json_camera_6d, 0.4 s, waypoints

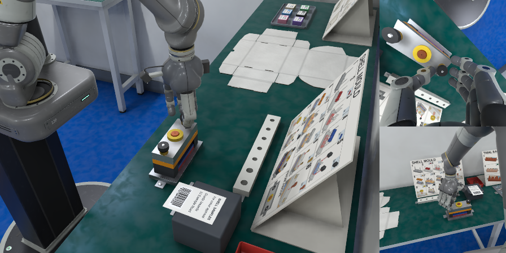R -13 -34 947, 3 74 67, -22 -65 72, 33, tips 0 -29 176, 30 27 178, 0 26 178, -30 27 178. Camera 670, -5 -79 -61
{"arm": {"position": [-0.013, -0.034, 0.947], "rotation": [-0.975, 0.171, -0.143, -0.221, -0.652, 0.725], "gripper": 0.033, "thumb": [0.000, -0.029, 0.176], "index": [0.030, 0.027, 0.178], "middle": [0.000, 0.026, 0.178], "ring": [-0.030, 0.027, 0.178]}}

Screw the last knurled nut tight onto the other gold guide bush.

{"arm": {"position": [-0.013, -0.032, 0.947], "rotation": [-0.847, 0.358, -0.393, -0.531, -0.564, 0.632], "gripper": 0.022, "thumb": [0.000, -0.027, 0.176], "index": [0.030, 0.018, 0.177], "middle": [0.000, 0.018, 0.178], "ring": [-0.030, 0.020, 0.178]}}
